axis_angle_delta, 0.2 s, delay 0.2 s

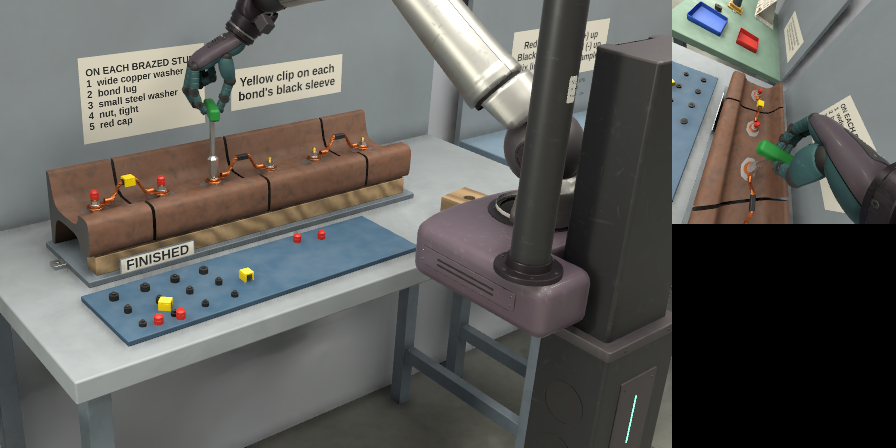R 682 191 1045, 0 -1 -100, 41 91 -1, 14, tips 15 32 124, 23 61 125, 7 62 125, -10 43 56, -22 42 51. Base. Camera -711 1003 1539, 71 -57 -41, -61 -79 4

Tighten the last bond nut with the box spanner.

position: 0.1 -0.1 -0.4; rotation: 0.00 0.00 -1.00 54.2; gripper: 0.0; thumb: 0.4 3.0 -1.3; index: -0.2 -1.5 -0.6; middle: -0.1 -1.4 -0.6; ring: 0.0 0.0 0.0; little: 0.0 0.0 0.0
base: 0.0 0.0 0.0
